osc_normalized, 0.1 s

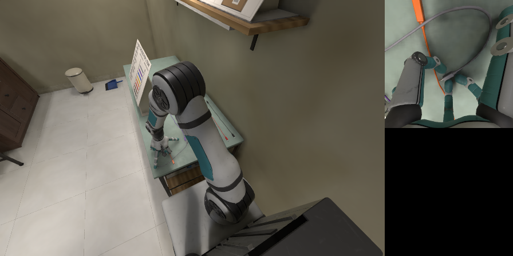R 490 136 -1, 0 0 -100, 83 56 0, 26, tips 0 -21 132, 112 -37 129, 12 16 132, -13 17 132, -113 -37 129. Base. Head -25 51. Camera 10 155 780, 57 -27 -78, -42 -91 0

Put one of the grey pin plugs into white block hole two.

[0.000, 0.000, 0.000, 0.000, 0.000, 0.000, 0.77, 0.000, 0.006, 0.000, 0.000, 0.000, 0.000, -0.006, -0.006, 0.000, 0.006, -0.006, 0.000, 0.000, 0.000, 0.000, 0.000, 0.000, 0.000, 0.000, 0.000]
